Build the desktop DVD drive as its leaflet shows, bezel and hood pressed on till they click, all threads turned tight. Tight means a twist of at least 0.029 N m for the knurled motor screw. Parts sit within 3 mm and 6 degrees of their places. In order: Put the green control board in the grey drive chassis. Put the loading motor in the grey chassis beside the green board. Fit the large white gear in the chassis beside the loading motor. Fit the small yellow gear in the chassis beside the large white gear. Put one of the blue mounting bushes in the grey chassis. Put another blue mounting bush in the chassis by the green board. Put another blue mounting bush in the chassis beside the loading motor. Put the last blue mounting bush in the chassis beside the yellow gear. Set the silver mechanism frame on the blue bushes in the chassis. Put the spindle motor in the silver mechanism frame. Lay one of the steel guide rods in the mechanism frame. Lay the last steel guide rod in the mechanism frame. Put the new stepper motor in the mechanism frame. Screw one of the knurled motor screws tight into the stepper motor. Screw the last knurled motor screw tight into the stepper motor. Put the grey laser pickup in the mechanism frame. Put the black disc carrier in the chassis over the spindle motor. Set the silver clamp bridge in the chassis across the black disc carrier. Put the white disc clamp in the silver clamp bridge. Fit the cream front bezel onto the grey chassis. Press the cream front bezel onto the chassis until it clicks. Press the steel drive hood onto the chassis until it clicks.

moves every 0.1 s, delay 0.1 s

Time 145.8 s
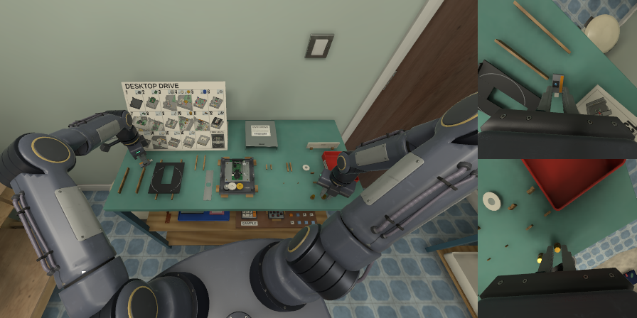C555 R583676328500600500586500449010e586548293 L397674371500600500444500583019e400578302 E485554

hold
R500496500
R498490500501499500500
R492487503501497500500
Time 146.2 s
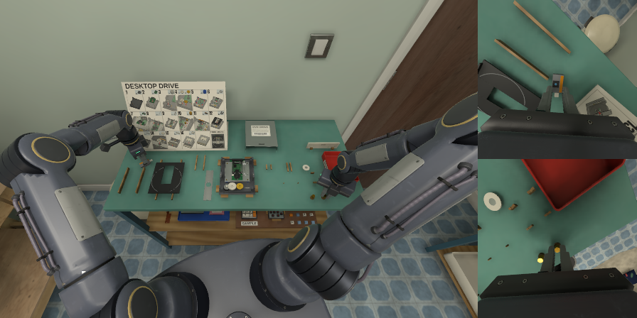C555 R583675328500600500586500449010e585547293 L397674371500600500444500583019e400578302 E485554

R481487507500494500500
R470490512500490500500
R461494516500486500500
R455497518500484500500
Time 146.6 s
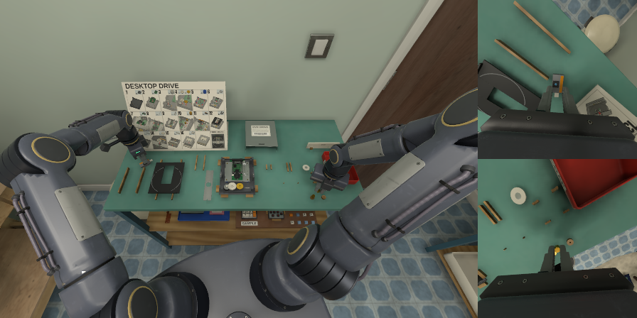C555 R572671333500600500592500462010e582545293 L397674372500600500444500583019e400578302 E485554

R452498520500483500500
R450498521500483501500
R450497521500483501500
R449497521500483500500
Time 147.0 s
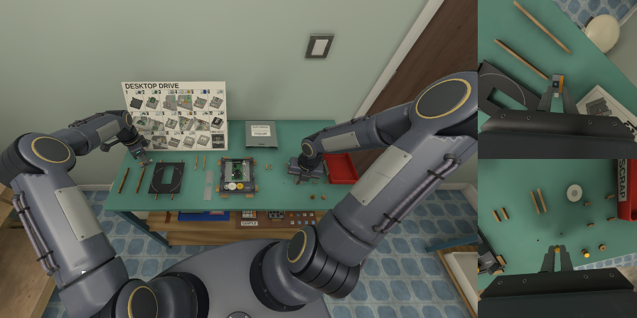C555 R552670342500600500599500485010e578548303 L397674371499600500444500583019e400578302 E485554

R449497521500483500500
R449497522500482500500
R450497521501482501500
R451498521501483501500
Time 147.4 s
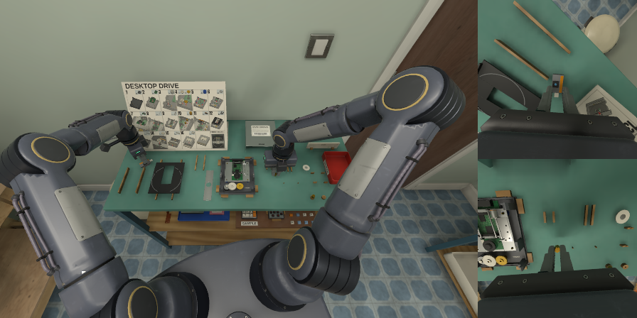C555 R534669350500600499600500507010e573552312 L397674371499600500444500583019e401578302 E485554

R451498521500483500500
R456498519500485500500
R461498516500487500500
R473501510501491500500
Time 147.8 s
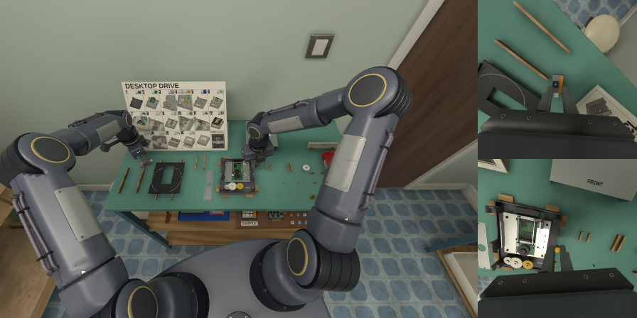C555 R515669359500600499595500530010e564558323 L397674371500600500444500583019e401578302 E485554

R485507505501494500500
R494509502
R499506501
R500502499
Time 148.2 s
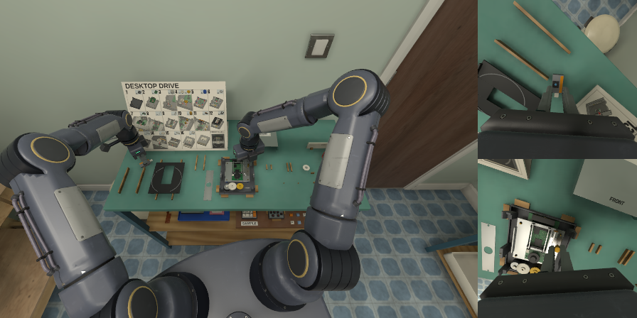C555 R509671362500600500593500537010e559563329 L397674371500600500444500583019e401578302 E485554

hold
hold
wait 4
R501501499
R501503499
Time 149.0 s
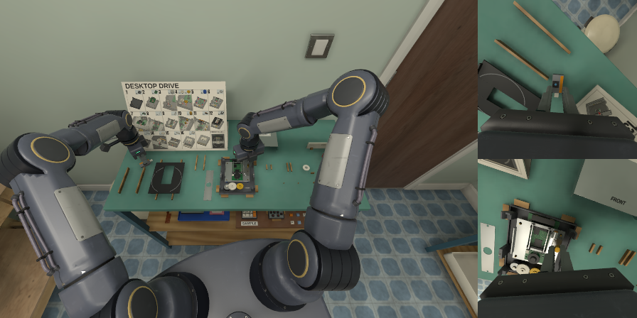C555 R509672362500600500593500537010e559563329 L397674371500600500444500583019e401578302 E485554

R501505498
R501505499
R501505499
hold
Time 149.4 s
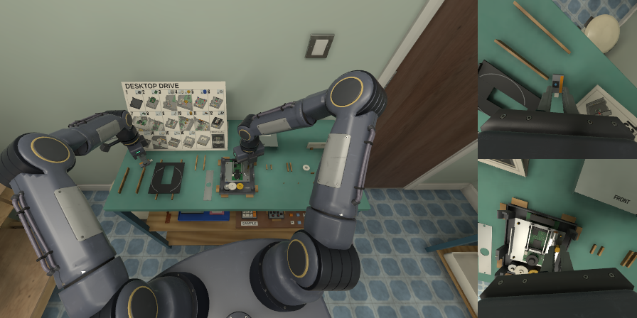C555 R509674361500600500593500537010e559564330 L397674371500600500444500583019e401578302 E485554

R500499499
hold
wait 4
R501499499500524500500
R501499499500548500500
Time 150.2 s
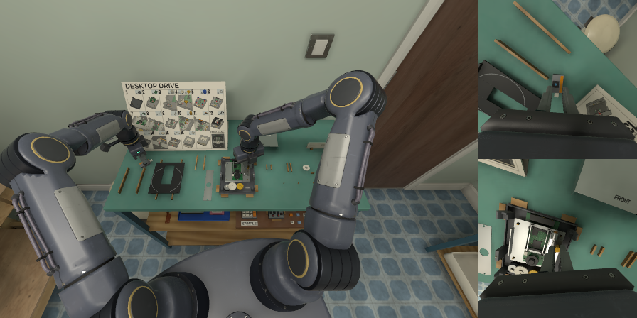C555 R509674361500600500593500537010e559564329 L397674371500600500444500583019e401578302 E485554

R500499499500560500500
R500499499500560500500
R500499500500561500500
R501499500500560500500
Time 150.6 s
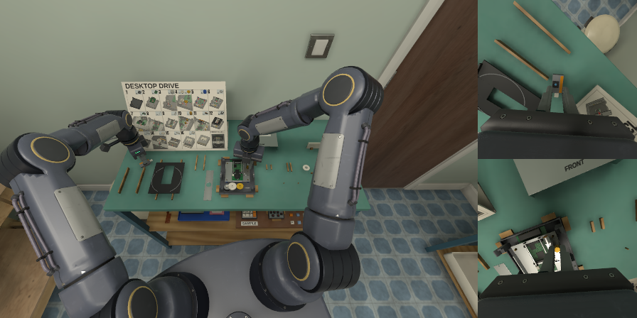C555 R509674361500600500593500462010e553560328 L397674371500600500444500583019e401578302 E485554

R501499499500561500500
R501499499500561499500
R501499499500561499500
R501499499500561499500
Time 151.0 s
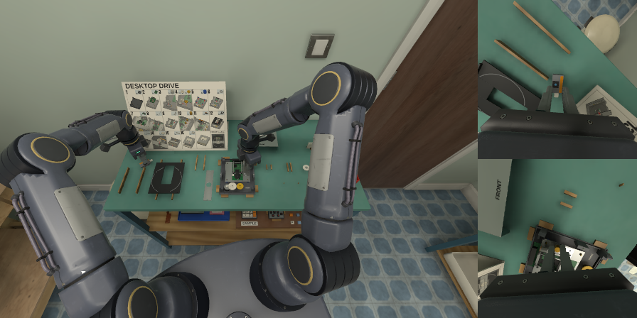C555 R509674361500600500532500405010e547556325 L397674371500600500444500583019e401578302 E485554

R501499499500561500500
R501499499500562500500
R501499499500560500500
R501499499500560499500
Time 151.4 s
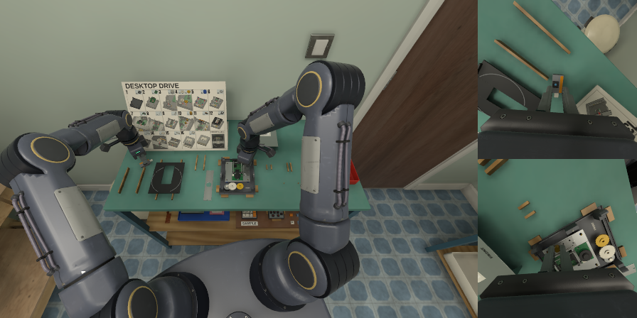C555 R509674361500600500447500415010e539553323 L397674371500600500444500583019e401578302 E485554

R501499499500560500500
R501499499500560500500
R501499499500561500500
R501499499500561500500
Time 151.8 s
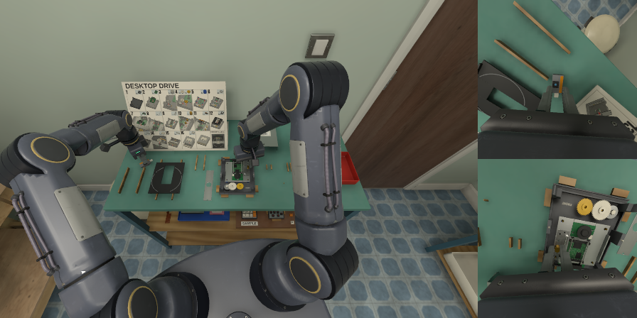C555 R509674361500600500400500496010e528552319 L397674371500600500444500583019e401578302 E485554

R501499499500561500500
R501499499500562500500
R501499500500560499500
R501499500500560499500
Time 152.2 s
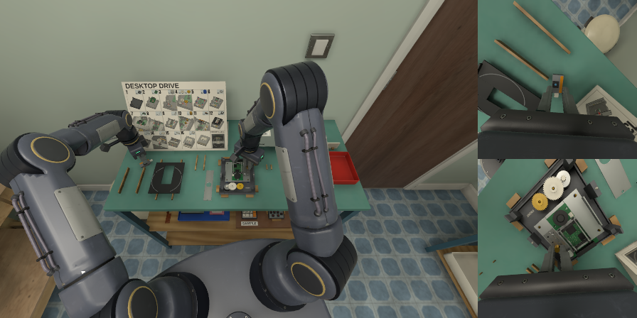C555 R509674361500600500433500574010e518552316 L397674371500600500444500583019e401578302 E485554

R500499499500560500500
R500499499501561500500
R501499499501561500500
R501499499500560500500
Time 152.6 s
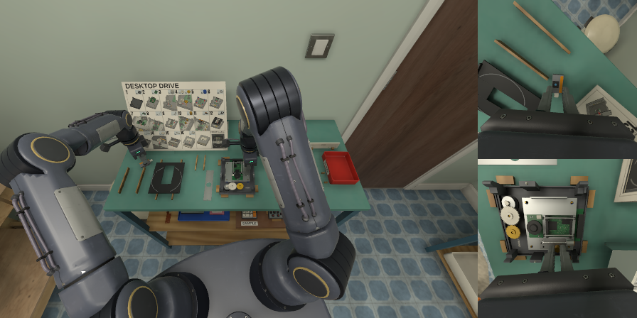C555 R509674361500600500513500599010e507554313 L397674371500600500444500583019e401578302 E485554

R501500499500561500500
R501499500500560500500
R501499500500561499500
R500499500500557499500
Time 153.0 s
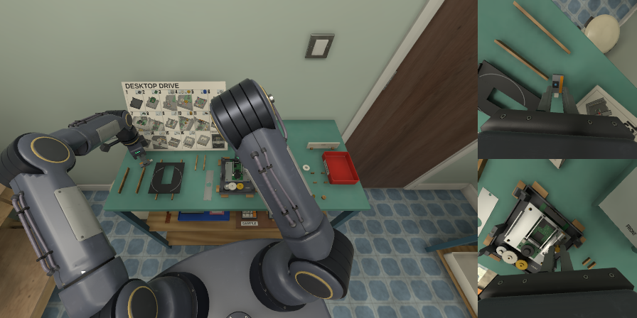C555 R509674361500600500578500563010e500557310 L397674371500600500444500583019e401578302 E485554

R501499500501536500500
R501499500501515500500
hold
hold
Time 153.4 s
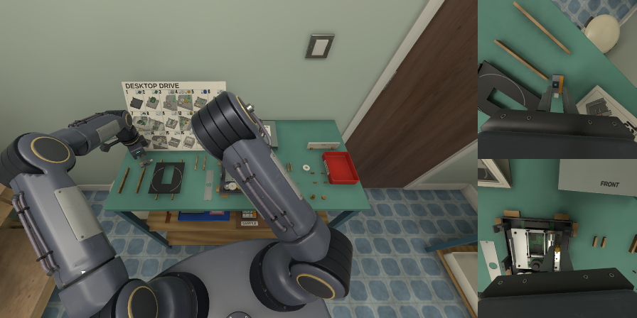C555 R509674361500600500599500514010e493560308 L397674371500600500444500583019e401578302 E485554

hold
R501499500500500501510
R501499500500500501506
hold
hold
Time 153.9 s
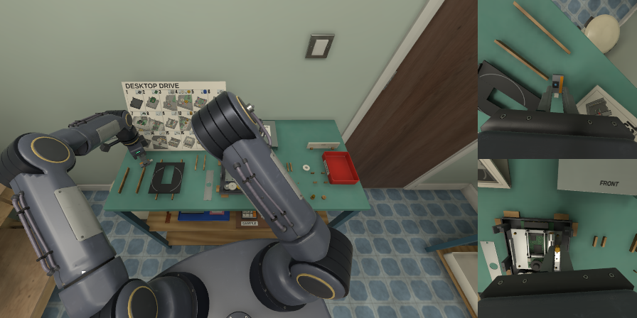C555 R509674362500600499599500513015e493560308 L397674371500600500444500583019e401578302 E485554

hold
hold
R501500498500496500500
R501498499501477500500
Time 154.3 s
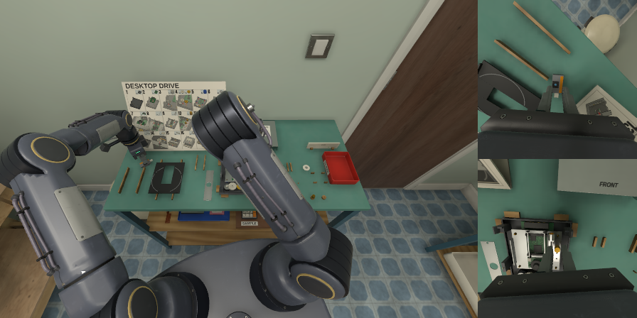C555 R509674362500600500599500513016e493560308 L397674371500600500444500583019e401578302 E485554

R500496499501456500500
R500496499500444500500
R501498499500441500500
R501499500500441500500
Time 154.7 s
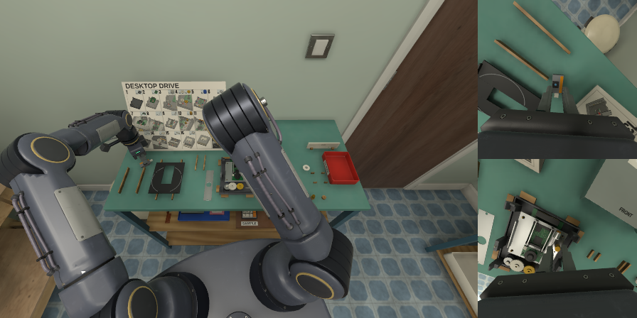C555 R509673361500600500572500569016e502555310 L397674371500600500444500583019e401578302 E485554

R501499499500442500500
R500499499500441500500
R501500499500441500500
R501500499500441500500
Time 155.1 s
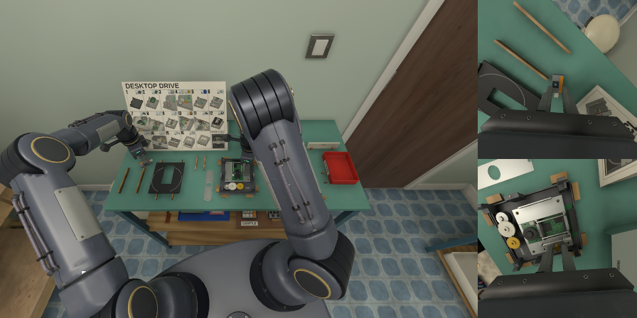C555 R509673361500600500508500600016e509552313 L397674371500600500444500583019e401578302 E485554

R501499499500442500500
R500499499500442500500
R500499499500442500500
R501500499500441500500
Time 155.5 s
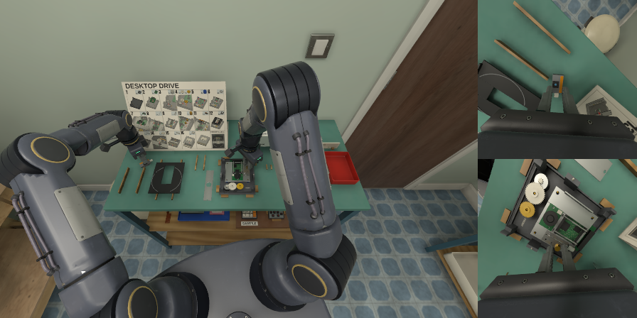C555 R509673361500600500431500573016e519551316 L397674371500600500444500583019e401578302 E485554

R501499500500441500500
R501500499500442500500
R500499499500442500500
R500500499500443500500
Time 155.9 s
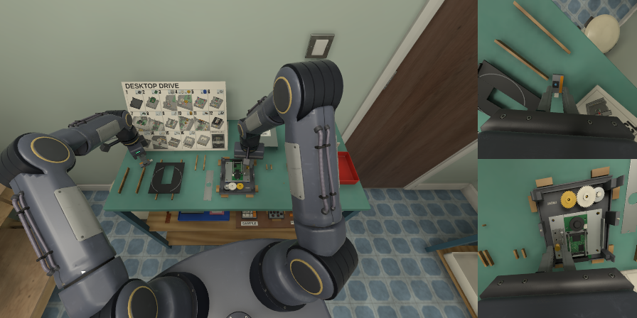C555 R509673361500600500401500486016e531551320 L397674371500600500444500583019e401578302 E485554

R500499499500442500500
R501499499501442500500
R501499499501441500500
R501500499500441500500
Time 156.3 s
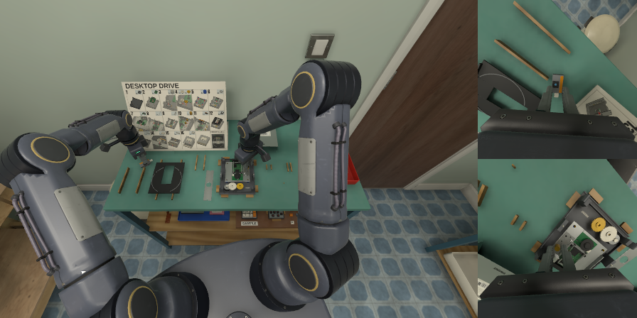C555 R509673361500600501443500418016e540553322 L397674371500600500444500583019e401578302 E485554

R500500499500441500500
R500500499500443500500
R500499499500442500500
R501499499500441500500
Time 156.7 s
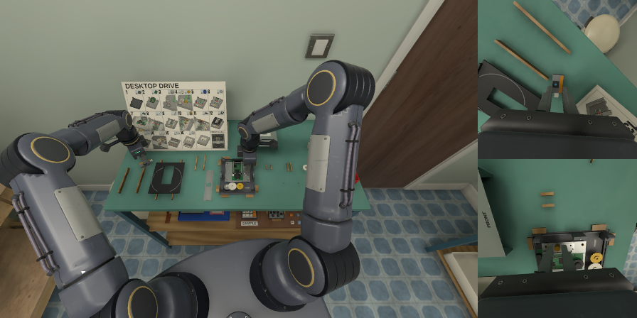C555 R509673361500600500522500403016e548556325 L397674371500600500444500583019e401578302 E485554

R501500499501440500500
R500500499501441500500
R500500499500442500500
R500499499500442500500
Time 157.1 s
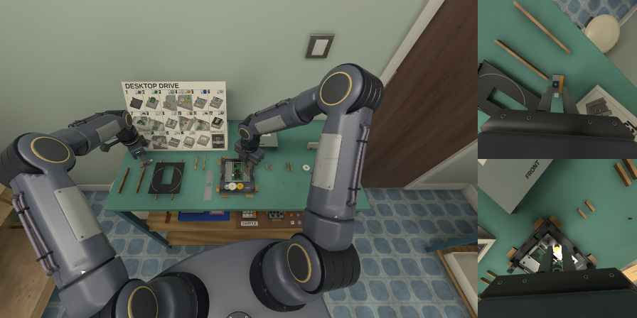C555 R509673361500600500582501443016e553559327 L397674371500600500444500583019e401578302 E485554

R500499499501441500500
R500499499501441500500
R500500499500446500500
R501503499500465500500
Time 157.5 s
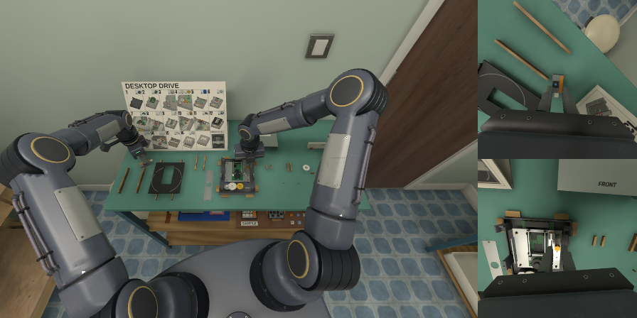C555 R509673361500600501597500524016e559563329 L397674371500600500444500583019e401578302 E485554

R501505499
R500504499500498500500
hold
hold
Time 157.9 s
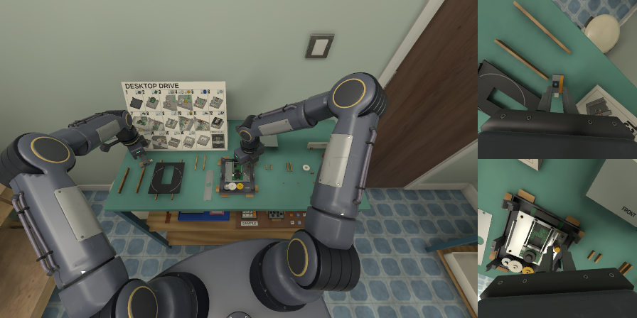C555 R509674361500600500585500552016e561565330 L397674371500600500444500583019e401578302 E485554

hold
R500499499500500500484
hold
hold
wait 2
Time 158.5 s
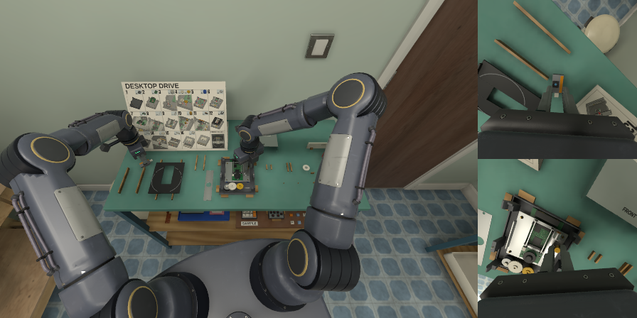C555 R509675361500600500585500552010e561565330 L397674371500600500444500583019e401578302 E485554

hold
R501500499500512500500
R501500499500535500500
R501500499500552500500
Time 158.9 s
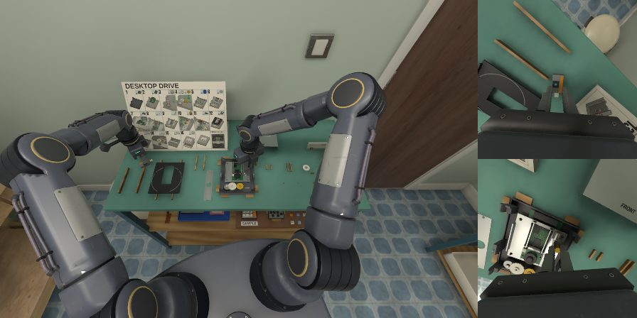C555 R509675361500600500591500541010e560565330 L397674371500600500444500583019e401578302 E485554

R500500499500557500500
R500500499500558500500
R500499499500559500500
R501499499500559500500
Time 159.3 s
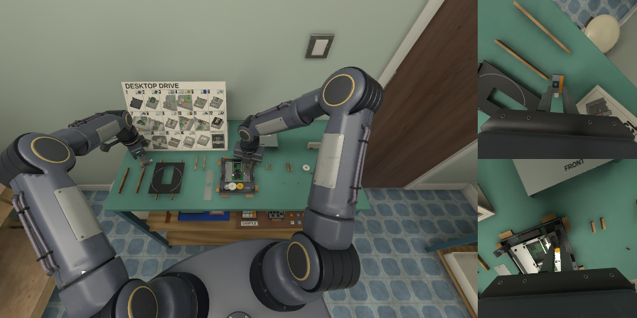C555 R509675361500600500588500452010e553560328 L397674371500600500444500583019e401578302 E485554

R501499499500558500500
R501499499500559500500
R501499499500559500500
R501499499500559500500
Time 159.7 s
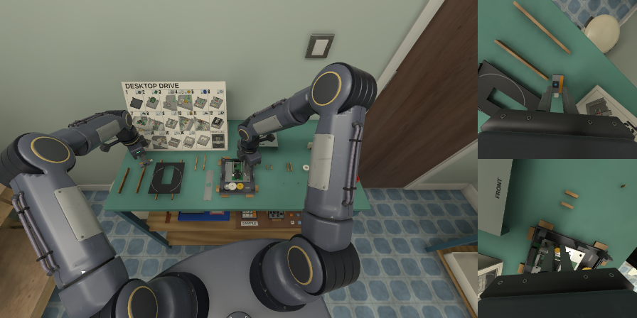C555 R509675361500600500533500406010e548557326 L397674371500600500444500583019e401578302 E485554

R501499500500557500500
R501499500500558500500
R501499500500559500500
R501499499500558500500
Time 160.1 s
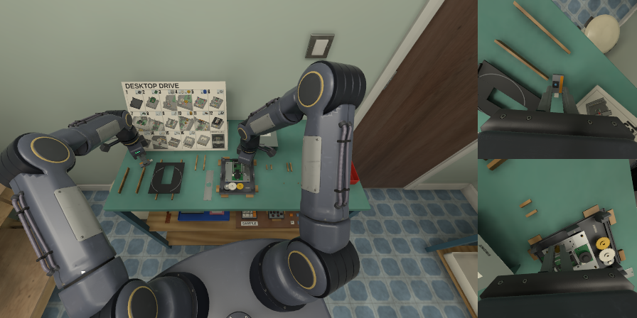C555 R509675361499600500452500412010e540554324 L397674371500600500444500583019e401578302 E485554

R501499499500558500500
R501499499500558500500
R501499499500559500500
R501499499500558500500
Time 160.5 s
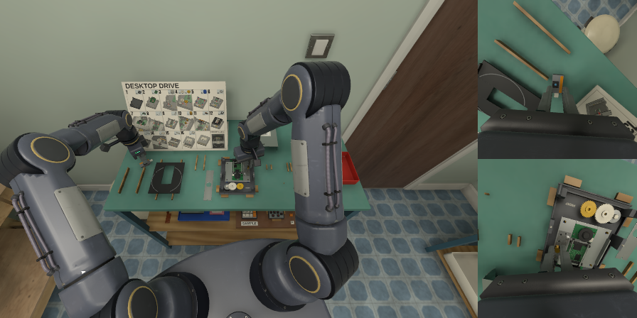C555 R509675361500600501403500476010e532552321 L397674371500600500444500583019e401578302 E485554

R501499499500559500500e474500493
R501499499500558500500
R501499499500558500500
R501499499500558501500
